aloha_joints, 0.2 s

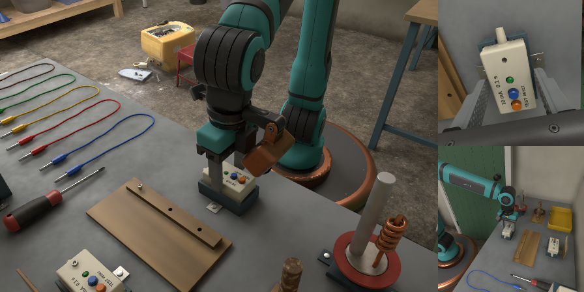R joints 7 -3 111 0 71 -79, 610 -63 59, 0 0 -100, -95 30 0, 58. Camera 1032 87 497, -71 -29 -64, -36 93 -1
[0.115, -0.048, 1.943, 0.000, 1.244, -1.377, 0.52]

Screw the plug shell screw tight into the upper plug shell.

[0.147, -0.044, 1.891, -0.002, 1.285, -1.461, 0.52]
